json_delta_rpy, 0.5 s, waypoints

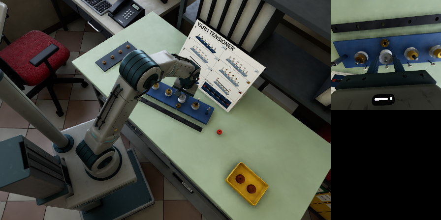R 536 156 69, 0 0 -100, -60 80 0, 38. Base. Camera 145 -299 1040, 25 38 -89, 90 -42 7

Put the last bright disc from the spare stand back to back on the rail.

{"arm": {"position": {"x": -1.0, "y": -0.4, "z": -13.1}, "grip": 0.47}}
